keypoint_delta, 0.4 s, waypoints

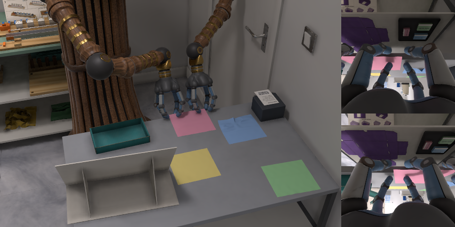R -6 1290 1609, 14 85 -51, 84 -38 -38, 56, tips 0 -38 179, 37 0 178, 0 38 179, -37 0 178. L 148 1290 1652, 14 85 -51, 52 38 77, 55, tips 0 37 178, 38 0 179, 0 -38 179, -37 0 179. Base. Camera 1296, 0 62 78, 100 1 0

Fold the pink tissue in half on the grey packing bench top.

R492537527538444422498439456t500512500i489500500m500488500r511500500 L490536526511444414527438463t500489500i489500500m500512500r511500500
